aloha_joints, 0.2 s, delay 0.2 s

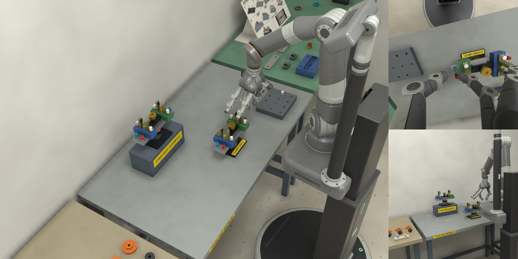R joints 45 2 39 130 -13 57 -104, 429 -28 200, 0 4 -100, 14 99 4, 22, tips 0 -24 176, 30 122 160, 0 22 178, -30 125 156. Torso joints 783. Base. Camera -394 1237 1494, 49 -53 -69, -77 -64 -6
[0.785, 0.028, 0.684, 2.265, -0.233, 1.001, -1.821, 0.15, 0.000, -0.024, 0.176, 0.030, 0.122, 0.160, 0.000, 0.022, 0.178, -0.030, 0.125, 0.156, 0.783, 0.000, 0.000, 0.000]

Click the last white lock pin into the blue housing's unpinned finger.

[0.919, 0.167, 0.563, 2.176, -0.354, 0.970, -1.986, 0.15, 0.000, -0.024, 0.176, 0.030, 0.125, 0.156, 0.000, 0.021, 0.178, -0.030, 0.125, 0.157, 0.783, 0.000, 0.000, -0.001]
